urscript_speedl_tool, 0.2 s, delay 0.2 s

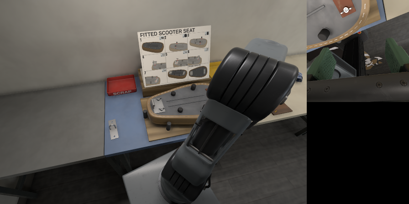R 362 435 420, 0 100 0, 100 0 -2, 92. Base. Camera 647, 0 77 64, 100 0 0

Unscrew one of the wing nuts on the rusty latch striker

speedl(in_tool([0.047, -0.071, 0.056, 0.00, -0.02, 1.86]), a=5)
rq_move(137)
set_base([0.000, 0.000, 0.00])
